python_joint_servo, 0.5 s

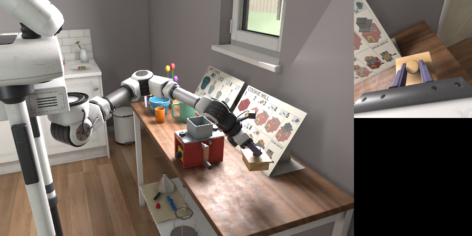R joints -37 102 94 106 120 59 -66, 859 -182 173, 68 -20 -71, -28 -96 0, 31. Torso joints 674. Base. Camera 221 -988 716, 34 86 -39, 93 -38 -1
arm.servo_j([-0.639, 1.782, 1.636, 1.851, 2.092, 1.030, -1.148])
arm.gripper.move(0.031)
torso.move(0.674)
base.move(0.000, 0.000, 0.000)

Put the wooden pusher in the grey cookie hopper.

arm.servo_j([-0.955, 1.891, 1.483, 2.079, 1.946, 1.083, -1.140])
arm.gripper.move(0.000)
